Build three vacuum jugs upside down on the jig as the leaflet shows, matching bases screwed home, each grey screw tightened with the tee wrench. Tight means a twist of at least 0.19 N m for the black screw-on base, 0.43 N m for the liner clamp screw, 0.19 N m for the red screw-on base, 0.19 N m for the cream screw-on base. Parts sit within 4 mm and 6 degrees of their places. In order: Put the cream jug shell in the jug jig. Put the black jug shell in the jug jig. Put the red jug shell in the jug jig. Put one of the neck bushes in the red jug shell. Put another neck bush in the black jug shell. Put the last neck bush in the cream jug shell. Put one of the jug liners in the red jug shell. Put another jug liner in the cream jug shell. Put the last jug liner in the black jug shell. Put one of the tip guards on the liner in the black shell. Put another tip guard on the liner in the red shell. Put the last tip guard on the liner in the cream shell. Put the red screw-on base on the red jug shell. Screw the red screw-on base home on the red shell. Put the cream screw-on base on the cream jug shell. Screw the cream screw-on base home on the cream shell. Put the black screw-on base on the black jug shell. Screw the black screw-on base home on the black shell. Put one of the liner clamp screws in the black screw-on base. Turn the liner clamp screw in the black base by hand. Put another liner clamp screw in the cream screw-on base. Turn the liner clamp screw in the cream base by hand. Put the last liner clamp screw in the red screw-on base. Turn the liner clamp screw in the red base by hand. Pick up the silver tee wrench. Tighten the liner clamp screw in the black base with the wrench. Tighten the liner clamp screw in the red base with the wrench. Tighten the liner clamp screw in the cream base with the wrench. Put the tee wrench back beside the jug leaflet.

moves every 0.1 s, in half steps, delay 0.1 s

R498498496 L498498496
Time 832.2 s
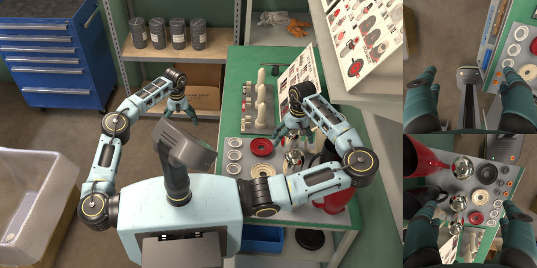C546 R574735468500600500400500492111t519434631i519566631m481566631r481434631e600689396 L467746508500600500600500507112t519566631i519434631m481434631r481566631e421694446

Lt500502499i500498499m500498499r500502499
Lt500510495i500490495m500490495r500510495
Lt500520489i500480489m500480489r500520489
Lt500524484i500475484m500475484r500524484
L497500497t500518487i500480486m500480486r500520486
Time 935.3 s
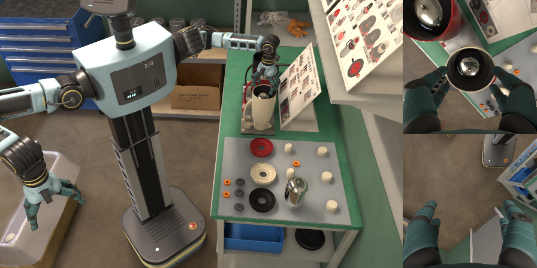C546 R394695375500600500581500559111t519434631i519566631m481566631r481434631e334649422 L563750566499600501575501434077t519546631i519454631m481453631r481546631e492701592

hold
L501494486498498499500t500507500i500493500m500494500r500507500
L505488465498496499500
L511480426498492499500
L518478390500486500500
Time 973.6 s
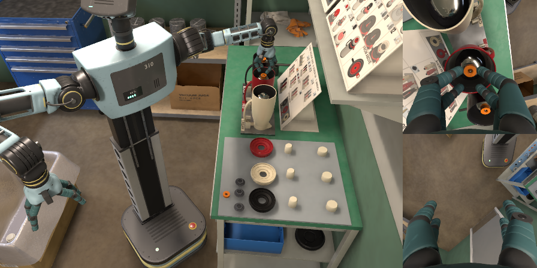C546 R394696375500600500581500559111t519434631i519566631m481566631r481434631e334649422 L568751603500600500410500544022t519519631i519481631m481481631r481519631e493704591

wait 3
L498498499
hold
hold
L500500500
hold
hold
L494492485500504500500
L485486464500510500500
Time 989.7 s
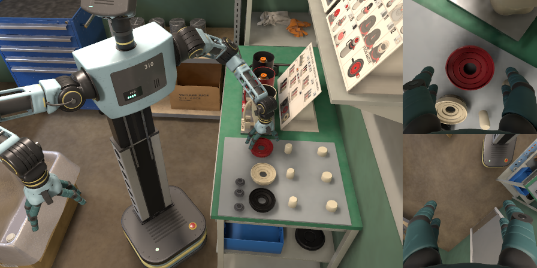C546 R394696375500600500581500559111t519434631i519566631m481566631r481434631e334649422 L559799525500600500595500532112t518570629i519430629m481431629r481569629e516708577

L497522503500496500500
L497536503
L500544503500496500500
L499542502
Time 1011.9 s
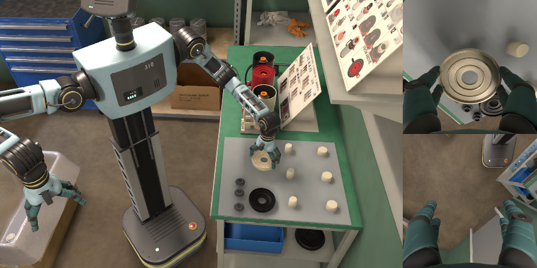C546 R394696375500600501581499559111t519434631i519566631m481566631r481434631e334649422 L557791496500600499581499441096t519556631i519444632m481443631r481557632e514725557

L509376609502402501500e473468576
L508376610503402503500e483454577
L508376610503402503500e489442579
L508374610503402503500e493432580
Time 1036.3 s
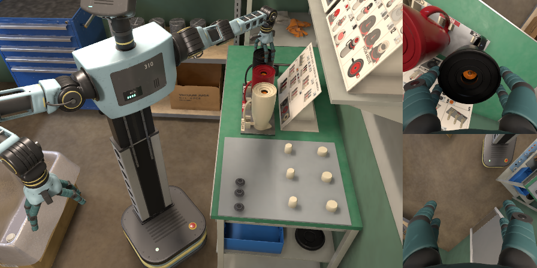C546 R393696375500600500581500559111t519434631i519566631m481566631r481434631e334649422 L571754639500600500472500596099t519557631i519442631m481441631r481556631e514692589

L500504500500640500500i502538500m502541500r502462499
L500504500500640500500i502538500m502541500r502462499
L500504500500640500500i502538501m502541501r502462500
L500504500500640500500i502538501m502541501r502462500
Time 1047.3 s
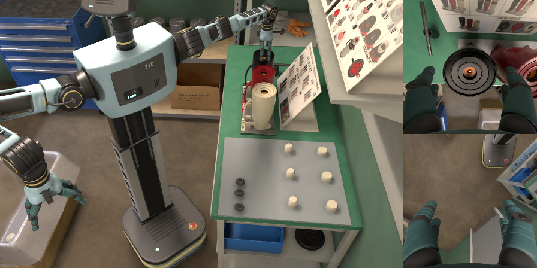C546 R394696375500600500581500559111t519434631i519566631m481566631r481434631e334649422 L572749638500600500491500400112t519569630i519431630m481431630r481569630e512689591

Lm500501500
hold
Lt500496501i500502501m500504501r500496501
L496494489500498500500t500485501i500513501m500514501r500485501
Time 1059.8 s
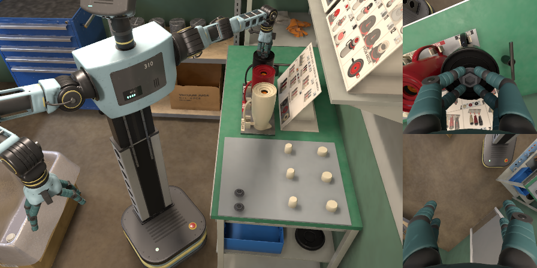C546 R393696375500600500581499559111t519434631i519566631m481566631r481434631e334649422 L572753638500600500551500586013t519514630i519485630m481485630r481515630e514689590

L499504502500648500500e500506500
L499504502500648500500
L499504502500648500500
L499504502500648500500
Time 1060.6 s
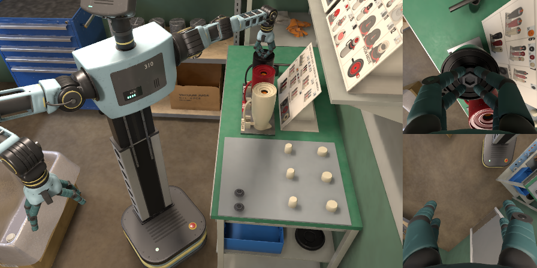C546 R393696375500600500581500559111t519434631i519566631m481566631r481434631e334649422 L572753639500600500582500443013t519514630i519485630m481485630r481515630e514689590

L499504502500646500500
L500504503500648500500
L500504503500648500500
L500504503500648500500
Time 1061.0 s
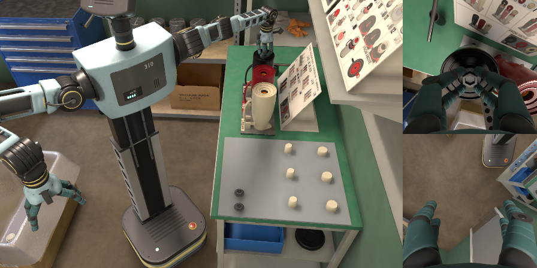C546 R393696375500600500581500559111t519434631i519566631m481566631r481434631e334649422 L572753639500600500515500401013t519514630i519485630m481485630r481515630e514688590

L500504503500640500500
L500504503500602500500e501504498
L500504503500558500500
hold
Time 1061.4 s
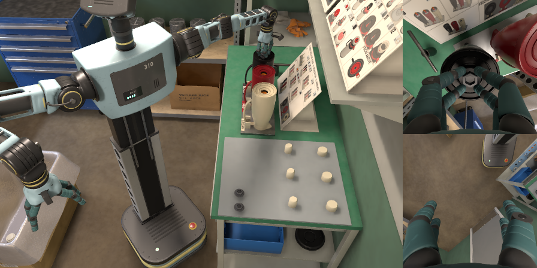C546 R393696375500600500581499559111t519434631i519566631m481566631r481434631e334649422 L572753639500600500443500418013t519514630i519485630m481485630r481515630e514687590

hold
hold
hold
L500500503
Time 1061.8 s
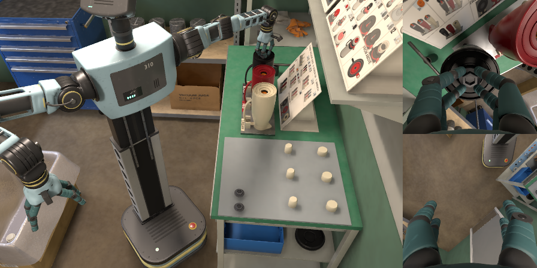C546 R393696375500600500581499559111t519434631i519566631m481566631r481434631e334649422 L572753639500600500435500424013t519514630i519485630m481485630r481515630e514688590

hold
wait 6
L500502500i500512495
L500502500500498500500t499497499i500507498m500507498r500493498
L500502500500496500500t499504501i500498500m500498500r500502500
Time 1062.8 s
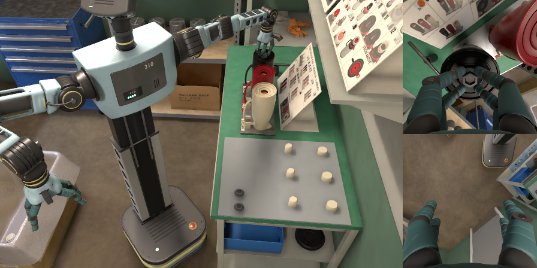C546 R394696375500600500581500559111t519434631i519566631m481566631r481434631e334649422 L572753639500600500435500424013t519514630i519485630m481485630r481515630e514688590

L499502502500488500500t500508501i500493501m500493501r500507501
L499500502500452500500t500508501i500491501m500491501r500508501
L499500502500410500500t500508501i500491501m500491501r500508501
L500498500500376500500t500504501i500496501m500496501r500506501e498512496
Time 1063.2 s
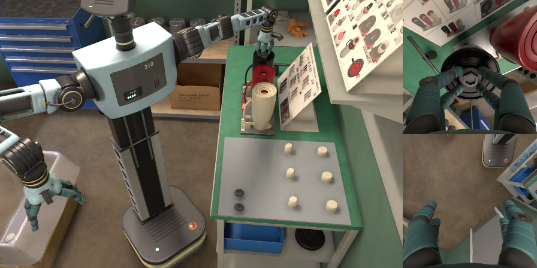C546 R394696375500600500581500559111t519434631i519566631m481566631r481434631e334649422 L572753639500600500446500416026t519522631i519479630m481479630r481521631e514688590

L498498499500362500500t500500501
L498496499501356498500t500499500r500501500
L498496499502354501500i500501500m500501500r500499500
L498496499500354500500r500498500e501510496
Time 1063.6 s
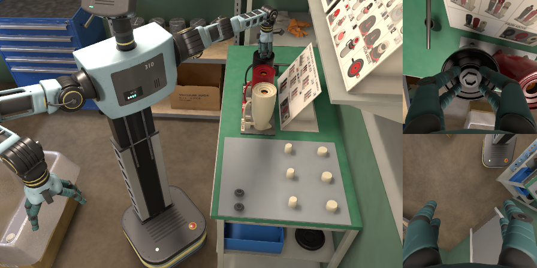C546 R394696375500600500581500559111t519434631i519566631m481566631r481434631e334650422 L572753639500600500519500402030t519523631i519477631m481477631r481524631e514689590

L498496499500354500500
L498498499500354500500
L497498500502354501500
L497500500502354501500
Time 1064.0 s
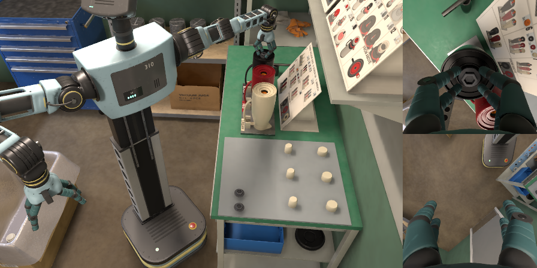C546 R394696375500600500581500559111t519434631i519566631m481566631r481434631e334650422 L572752639500600499585500447030t519523631i519477631m481477631r481523631e514691589

L498498499500354500500e504508495
L500498500500354500500
L500500500500354500500
L500500500500354500500
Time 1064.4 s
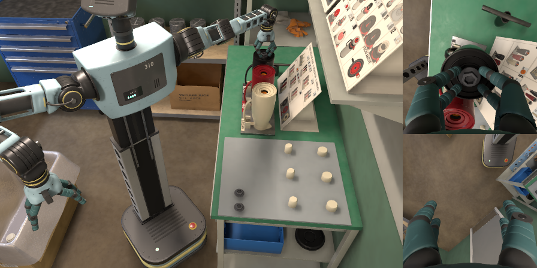C546 R394696375500600500581500559111t519434631i519566631m481566631r481434631e334650422 L572752639500600500597500525030t519523631i519477631m481477631r481523631e515692589

L498500499502354501500
L497498500500354500500
L497498500500354500500
L498498499500354500500e506508492
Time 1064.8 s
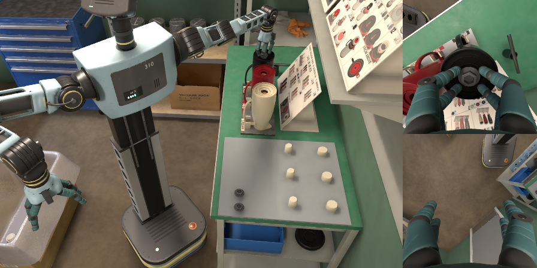C546 R394696375500600500581500559111t519434631i519566631m481566631r481434631e334649422 L572752639500600500548500588030t519523631i519477631m481477631r481523631e515692588

L498500499500354500500
L498500499500354500500
L498500499500354500500
L498498499500354500500
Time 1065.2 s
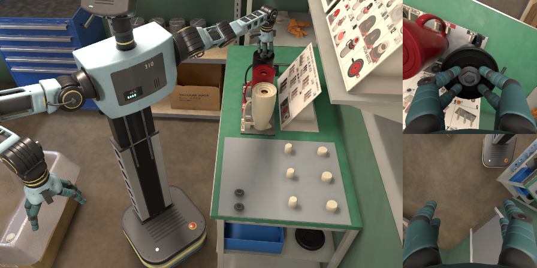C546 R394696375500600500581500559111t519434631i519566631m481566631r481434631e334649422 L572753639500600500469500595030t519523631i519477631m481477631r481523631e515693587

L497498500500354500500e499496504
L497498500500354500500
L497500500500362500500t500495500i500505500m500505500r500495500
L500502500498398499500
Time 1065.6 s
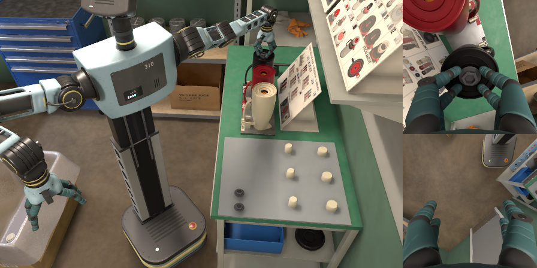C546 R394696375500600500581500559111t519434631i519566631m481566631r481434631e334649422 L572752639500600500410500543029t519523631i519477631m481477631r481522631e515694587

L500502500498440499500t500495500i500505500m500505500r500495500
L500502500500474500500t500495500i500505500m500505500r500495500
L498502499500496500500t500495500i500505500m500505500r500495500
L497500500500542500500t500495500i500505500m500505500r500495500
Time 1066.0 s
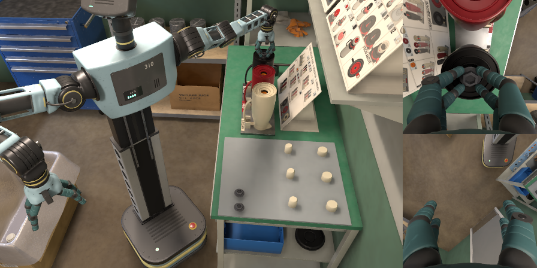C546 R394696375500600500581500559111t519434631i519566631m481566631r481434631e334649422 L572753639500600500400500509017t519517631i519483631m481484631r481517631e516693587

L497502500500588500500t500494500i500505500m500505500r500494500
L499502502500626500500t500499499i500501499m500501499r500498499
L500504500500642500500t499495498i500508497m500507497r500492497
L500504500500648500500t499491496i500514494m500514494r500487494
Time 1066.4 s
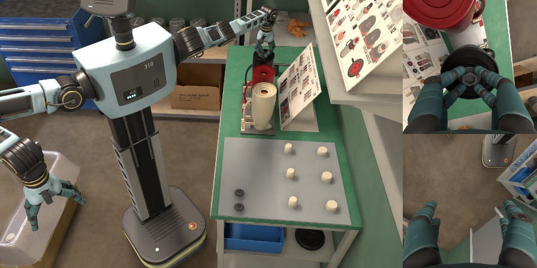C546 R393696375500600500581500559111t519434631i519566631m481566631r481434631e334649422 L572753639500600500415500552014t519514631i519484632m481485631r481515632e515693588

L499502502500650500500t499489495i500518492m500517492r500483492
L499502502500650500500e500496503
L500502500500650500500m500517493
L500502500500650500500
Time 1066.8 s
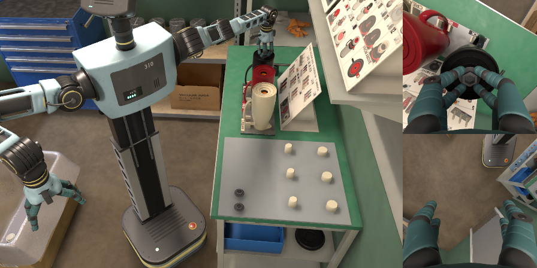C546 R393696375500600500581500559111t519434631i519566631m481566631r481434631e334649422 L572753639500600500481500598014t519514631i519485631m481485631r481515631e514691589

L499502502500648500500
L499502502500648500500
L499502502500648500500
L499502502500650500500e499498502
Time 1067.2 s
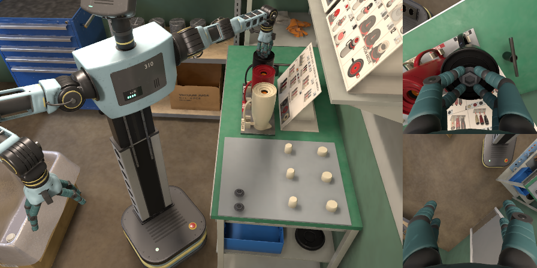C546 R394696375500600500581500559111t519434631i519566631m481566631r481434631e334649422 L572753638500600499559500580014t519514631i519485631m481485631r481515631e515690589

L499502502501650498500
L499502502501650498500
L499502502501648498500
L499502502500648500500
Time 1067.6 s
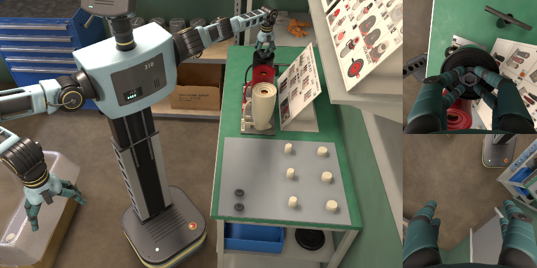C546 R394696375500600500581500559111t519434631i519566631m481566631r481434631e334650422 L572753638500600500599500510014t519514631i519485631m481485631r481515631e514690590

L499502502500648500500
L502502501500648500500e503502497
L500502503500650500500
L499502502498650499500
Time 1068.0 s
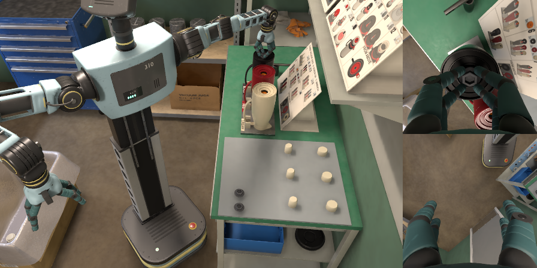C546 R394696375500600500581500559111t519434631i519566631m481566631r481434631e334650422 L572753639499600500575500434014t519514631i519485631m481485631r481515631e514688590

L500502500498650499500e501502498
L500502500498648499500
L500502500500648500500
L500502500500648500500
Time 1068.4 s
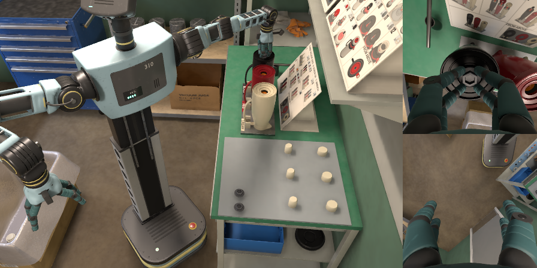C546 R394696375500600500581500559111t519434631i519566631m481566631r481434631e334649422 L572753639500600500502500400014t519514631i519485631m481485631r481515631e514689590

L500502500500642500500
L499502502498604499500
hold
hold
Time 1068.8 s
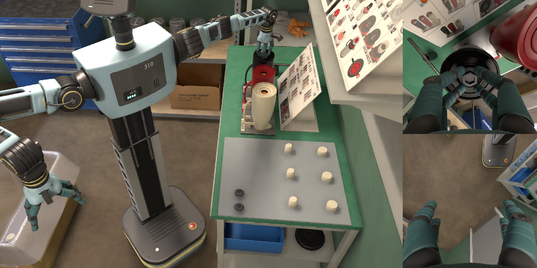C546 R393696375500600500581500559111t519434631i519566631m481566631r481434631e334649422 L572753639500600500436500423014t519514631i519485631m481485631r481515631e513688591

hold
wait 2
L500502500500498500500t499490497i500515494m500515494r500485494
L500500500500496500500t499497498i500507497m500506497r500494497
Lt499505499i500496499m500496499r500504499
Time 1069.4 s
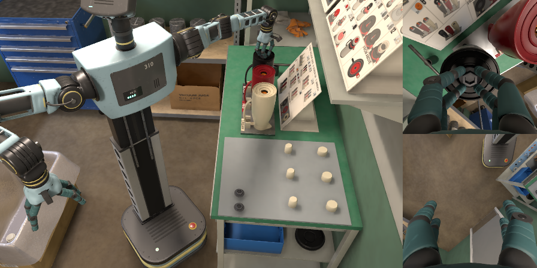C546 R393696375500600500581500559111t519434631i519566631m481566631r481434631e334649422 L572753639500600500432500427014t519515631i519485631m481485631r481515631e513688591

L500500500500486500500t499508500i500493500m500492500r500508500
L500498500500450500500t499509501i500491501m500491501r500509501
L500496500500408500500t500505501i500494501m500494501r500507501e505508494
L498496499500376500500t500501500i500498500r500502500
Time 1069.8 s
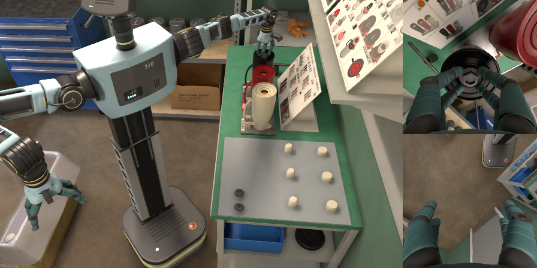C546 R394696375500600500581500559111t519434631i519566631m481566631r481434631e334649422 L572753639500600500438500421026t518521631i519480631m481480631r481521631e513688591

L498498499500360500500e505516491
L497500500500356500500
L499500502500354500500
L497500500500354500500
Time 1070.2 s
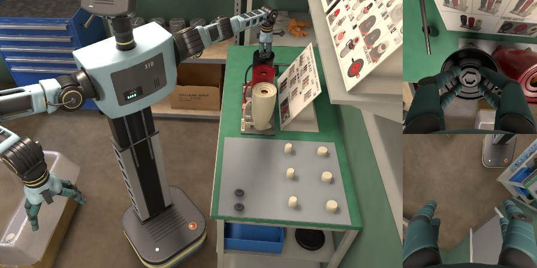C546 R394696375500600500581500559111t519434631i519566631m481566631r481434631e334649422 L572753639500600500506500400029t518523631i519478631m481477631r481523631e514690590

L500498500500354500500e502508494
L498498499500354500500
L498500499500354500500
L497500500502354501500
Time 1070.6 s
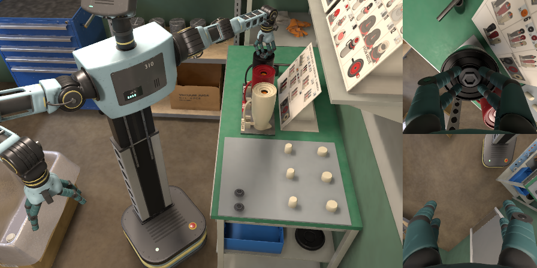C546 R394696375500600500581500559111t519434631i519566631m481566631r481434631e334649422 L572753639500600500576500436029t518523631i519478631m481477631r481523631e514691589

L498500499502354501500
L500498500500354500500
L500498500500354500500
L500498500500354500500e506506492
